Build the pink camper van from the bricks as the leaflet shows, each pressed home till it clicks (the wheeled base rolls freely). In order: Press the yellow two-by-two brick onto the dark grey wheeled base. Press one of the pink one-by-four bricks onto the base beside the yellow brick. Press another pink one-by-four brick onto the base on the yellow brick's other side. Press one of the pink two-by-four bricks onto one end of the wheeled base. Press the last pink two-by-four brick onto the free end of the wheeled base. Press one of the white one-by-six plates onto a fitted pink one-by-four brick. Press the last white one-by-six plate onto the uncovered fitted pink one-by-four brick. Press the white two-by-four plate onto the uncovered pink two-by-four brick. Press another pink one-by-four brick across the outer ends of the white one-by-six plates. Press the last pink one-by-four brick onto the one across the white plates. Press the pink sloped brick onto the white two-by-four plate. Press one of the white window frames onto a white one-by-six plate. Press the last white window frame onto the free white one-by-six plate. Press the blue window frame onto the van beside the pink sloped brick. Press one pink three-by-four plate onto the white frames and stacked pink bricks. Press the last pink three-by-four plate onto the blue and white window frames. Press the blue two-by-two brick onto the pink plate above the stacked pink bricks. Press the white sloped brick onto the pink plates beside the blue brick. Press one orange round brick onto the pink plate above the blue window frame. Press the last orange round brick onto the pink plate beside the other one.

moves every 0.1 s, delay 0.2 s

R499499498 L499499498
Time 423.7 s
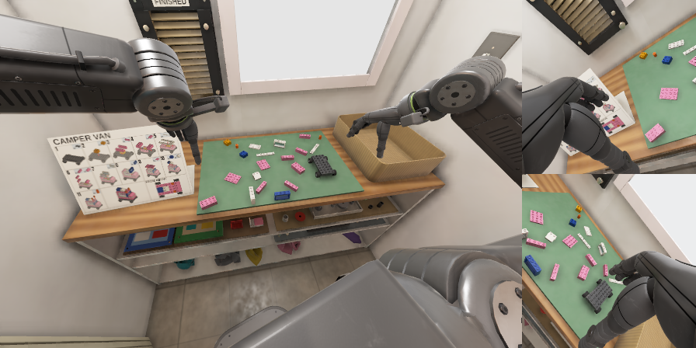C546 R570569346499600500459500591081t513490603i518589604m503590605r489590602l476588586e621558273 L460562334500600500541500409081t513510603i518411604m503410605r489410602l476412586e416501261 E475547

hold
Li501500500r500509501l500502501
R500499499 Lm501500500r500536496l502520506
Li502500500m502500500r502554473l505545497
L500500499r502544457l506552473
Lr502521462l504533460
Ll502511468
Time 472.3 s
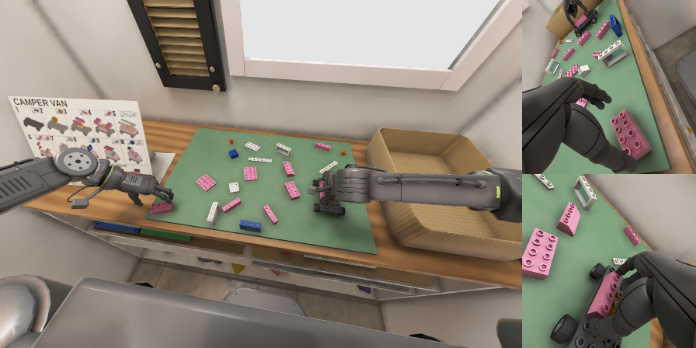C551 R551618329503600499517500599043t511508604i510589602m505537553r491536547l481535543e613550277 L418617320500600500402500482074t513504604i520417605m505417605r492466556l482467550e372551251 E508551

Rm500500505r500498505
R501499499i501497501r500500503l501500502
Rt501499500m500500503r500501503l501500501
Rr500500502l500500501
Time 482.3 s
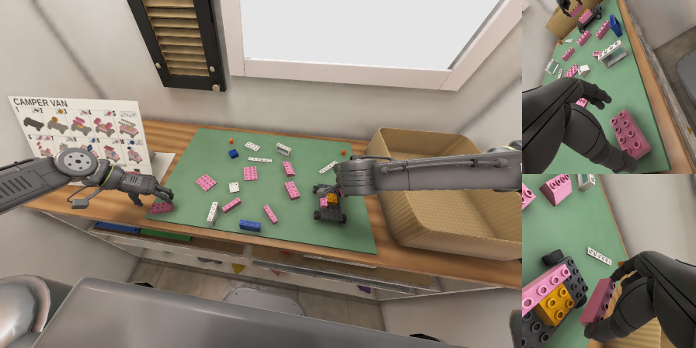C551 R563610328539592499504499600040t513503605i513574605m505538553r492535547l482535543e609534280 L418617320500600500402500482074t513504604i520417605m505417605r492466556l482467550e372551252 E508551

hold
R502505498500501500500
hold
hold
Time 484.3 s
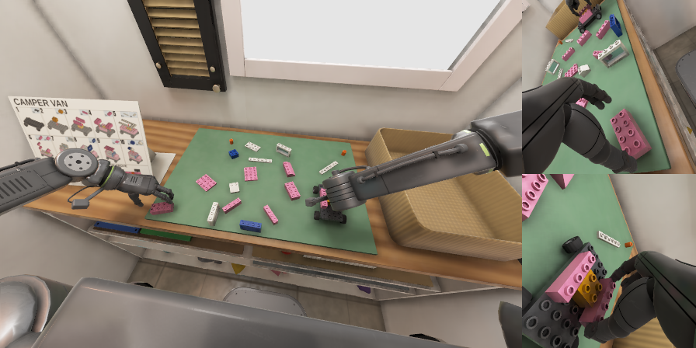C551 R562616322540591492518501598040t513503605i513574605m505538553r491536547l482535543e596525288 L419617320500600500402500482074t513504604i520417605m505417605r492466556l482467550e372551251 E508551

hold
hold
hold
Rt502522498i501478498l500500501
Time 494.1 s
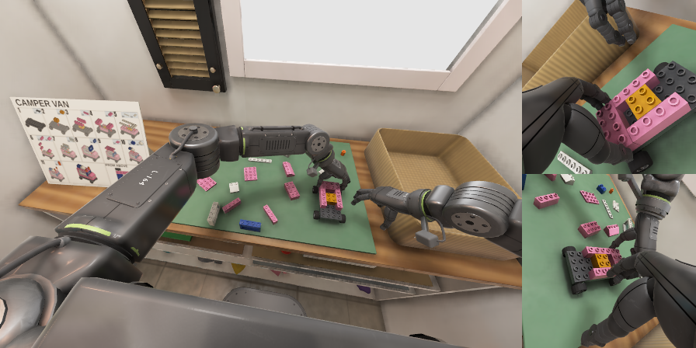C551 R573606305500600501447499585074t512496604i520583605m505583605r491534556l482533550e630551226 L558618336500600499401500516057t513495605i520425605m505425604r492464547l482464542e466563320 E508551

L498507500t502474497i499512500m500512499
L498503500t500499500i500500501m500500501
L498501500t500501500i500499500m500499500
L498498500t500501500i500499500m500499500
Lt500501500i500499500m500499500
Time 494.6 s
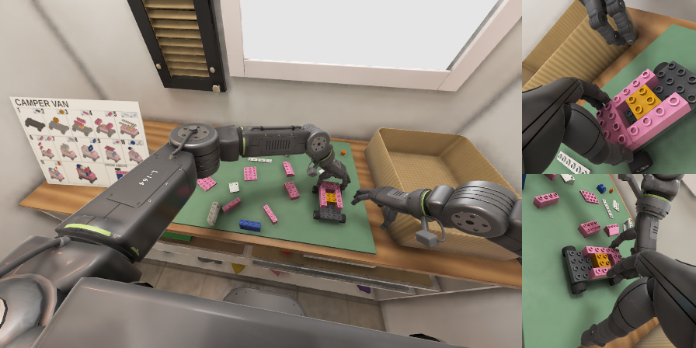C551 R573606305500600500448500585074t512496604i520583605m505583605r491534556l482533550e629551226 L558618335500600499401500516059t513496605i520424606m505424604r492464547l482464542e466563320 E508551

L498493498t500502500i500498500m500498500
L498483498t500508499i500492500m500492500r500500501l500501503e499488502
R498499500 L496472501500498500500t500510499i500492500m500489501r500502505l500501502e497480504
R492500505500501500500 L484472510499488500500t500507500i500493499m500492501l500501504
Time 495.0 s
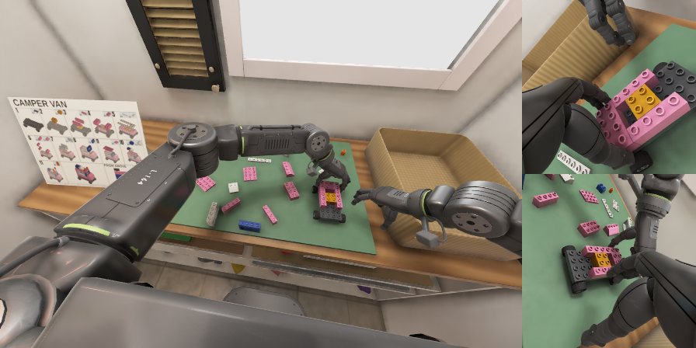C551 R573606304500600500448500585074t512496604i520583605m505583605r491534556l482533550e629551225 L557618335499600499401499516064t513498605i520422606m505422605r492464547l482464542e465562319 E508551

R483500511500503499500e501483530 L469478519498476500500t500502500i500498499m500498500r500501503l501502503
R471500519500505499500e498478548 L457489527497468500500t500498501i500501500m500503500r500500502l501502503
R461501525500506500500e493481561 L452498531497464499500i500502500m500504500r500500502l500501503
R453502530500506500500e487487571 L451504532497463499500i500501499l500500503
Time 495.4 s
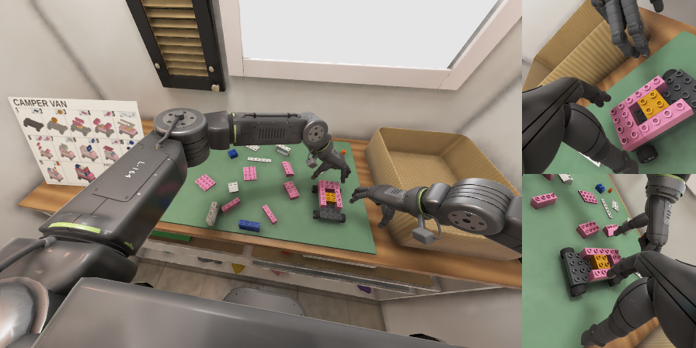C551 R571606306500600500449500586074t512496604i520583605m505583605r491534556l482533550e629548229 L553609338499600498400499504081t512507604i520414605m505413605r492466552l482466546e459555322 E508551

R450503533501507501500e480489575 L451507532497462499500t500499500i500499499r500500502l500500502
R447504534501508501500 L451509531497462498500
R446505535501508501500 L451511531497462498500
R447507535501508500500 L450512531498462498500
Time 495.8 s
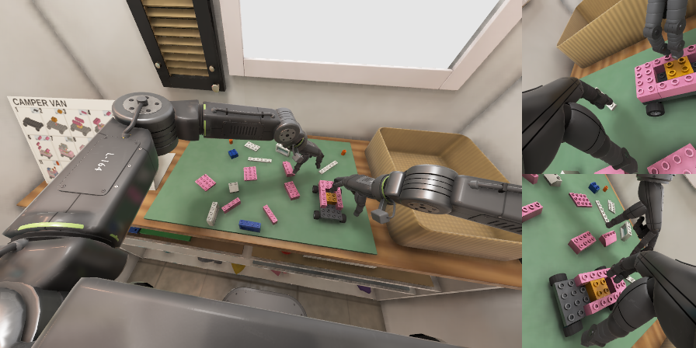C551 R557607315501600499455501589074t512496604i520583605m505583605r491534556l482533550e626542251 L537610349502600495408499461074t512505605i519420607m505416605r492466554l482467550e445548322 E508551

R449509534501507500500 L450513531498461498500
R454512530501507500500e459508552 L451513531499461498500
R461515526501506500500e463508542 L452514530499462498500
R472517519501505500500 L456513528499465498500
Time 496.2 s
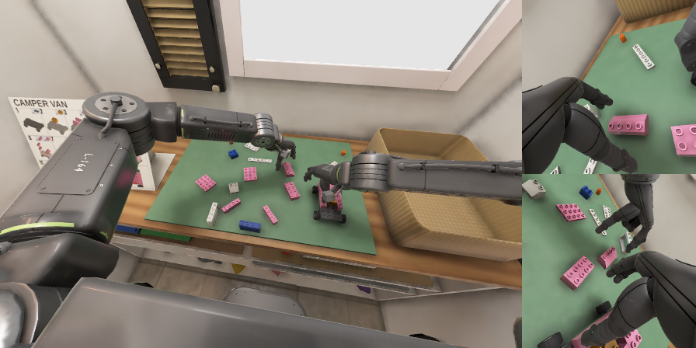C551 R540610328500600499463501593074t512496604i520583605m505583605r491534556l482533550e614542275 L520614360507600493434500425074t512505605i519420607m505416605r492466555l482467550e434548321 E508551

R482518513 L461512525499469498500
R491513506 L468510520500475498500
R497507502 L475508515500480499500
L485504509
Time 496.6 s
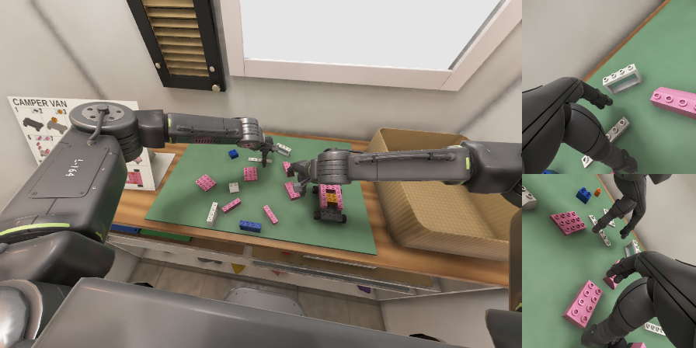C551 R529615335500600499469501595074t512496604i520583605m505583605r491534556l482533550e603545287 L506619370512599496471499404074t512505605i519420607m505416605r492466555l482467550e427552319 E508551

R500500499 L493502503500494500500
hold
hold
hold
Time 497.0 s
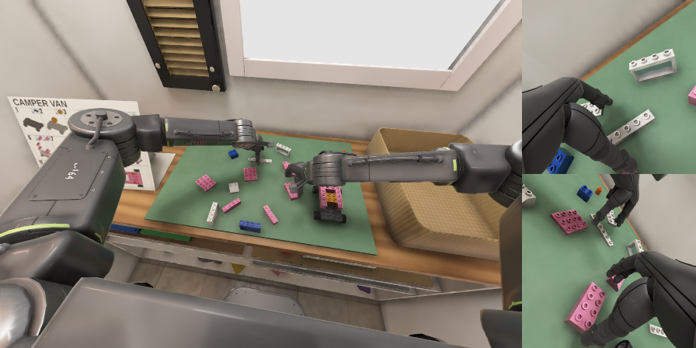C551 R528617336500600500469500595074t512496604i520583605m505583605r491534556l482533550e602547288 L499621374514599498488499401074t512505605i519420607m505416605r492466555l482467550e426554318 E508551

hold
hold
R501500499 L501499499
L502499499
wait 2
R500499499
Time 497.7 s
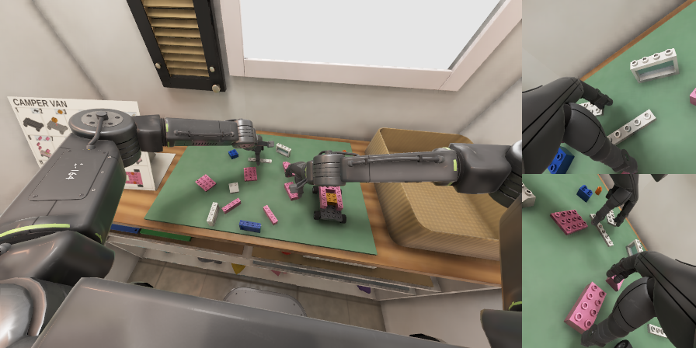C551 R528617336500600500469500595074t512496604i520583605m505583605r491534556l482533550e602547288 L499621374514599498488500401074t512505605i519420607m505416605r492466555l482467550e426554318 E508551

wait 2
Li500496498m500501500
Lt500501500i498495498m499514498
Lt500503499i496493497m499535486
Lt500505499i494491497m500540470
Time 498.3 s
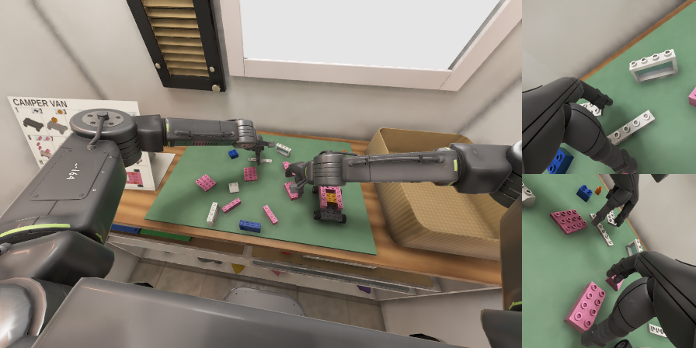C551 R528617336500600500469500595074t512496604i520583605m505583605r491534556l482533550e602547288 L499621374514599498488500401074t512505605i519420607m505417605r492466555l482467550e426554318 E508551

Lt500505499m501531461
hold
hold
Lm500501495
